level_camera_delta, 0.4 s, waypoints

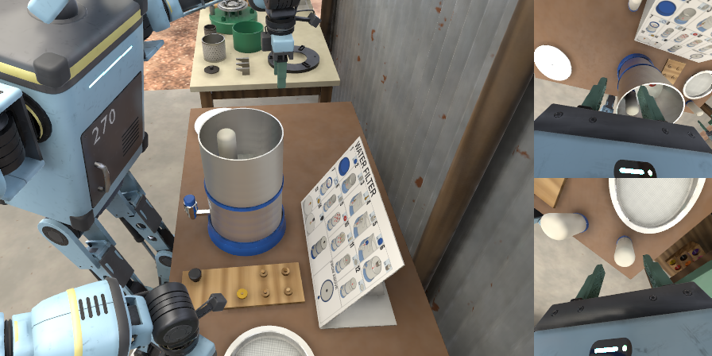R -153 783 302, -1 100 1, 86 1 -52, 68. L 27 528 917, 0 100 0, 11 0 -99, 55. Base. Camera 962, -1 69 72, 100 1 0

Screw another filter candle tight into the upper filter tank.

R500520490500500499500 L500500500500501500500 B500500500
